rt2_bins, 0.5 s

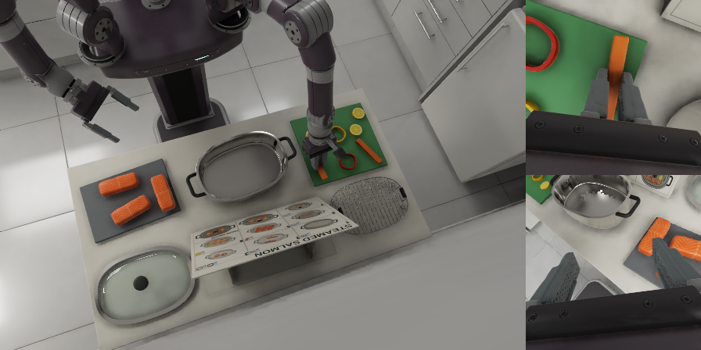R 288 -192 221, 54 59 -60, 71 -70 -5, 94. L 522 334 37, 35 3 -94, 8 -100 0, 17. Base. Camera 818 -42 1128, -28 16 -95, 35 94 6

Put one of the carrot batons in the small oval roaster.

0 128 128 128 128 128 128 0 122 114 172 128 128 70 216 128 128 128
